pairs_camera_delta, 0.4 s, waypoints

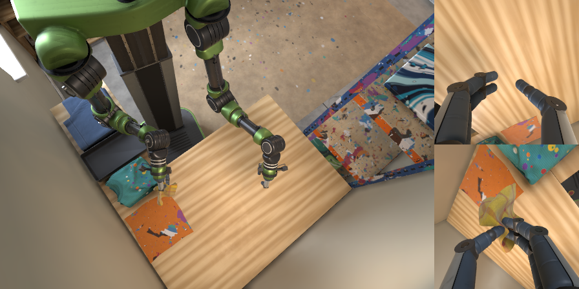R -227 170 1144, 1 58 81, 3 -81 58, 0, tips 0 -11 144, 12 1 145, -12 1 146. L 213 156 1240, -7 39 92, 4 92 -39, 30, tips 0 24 146, 12 -23 147, -12 -23 146. Base. Camera 1399, 7 -30 -95

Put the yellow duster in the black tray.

R: position x=-57 y=+24 z=-17 rotation rx=-3.4 ry=-7.1 rz=-5.1 grip=+1 thumb thumb_x=+0 thumb_y=+23 thumb_z=-13 index index_x=+0 index_y=-16 index_z=-10 middle middle_x=+0 middle_y=-20 middle_z=-11 | L: position x=+0 y=+0 z=+0 grip=-1 thumb thumb_x=+0 thumb_y=+0 thumb_z=+0 index index_x=+0 index_y=+0 index_z=+0 middle middle_x=+0 middle_y=+0 middle_z=+0 | base forward=+0 left=+0 turn_left=+0.0
